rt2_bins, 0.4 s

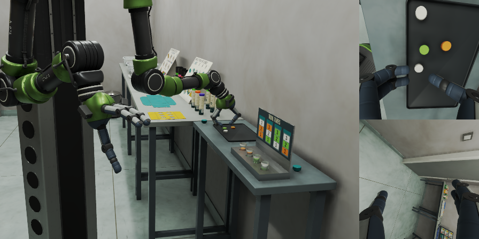R 428 -273 230, 83 -13 -54, 53 -8 84, 126, tips 0 -75 146, 12 74 147, -12 74 147. L 271 644 34, 5 5 -100, 78 63 7, 33, tips 0 25 129, 12 -24 131, -12 -24 131. Base. Camera 894 -847 484, -49 83 -26, 86 51 3

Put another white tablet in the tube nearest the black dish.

0 128 128 128 128 128 128 0 128 128 128 128 128 128 128 128 128 129 128 109 128 128 128 215 128 122 128 128 133 128 128 134 128 128 128 128
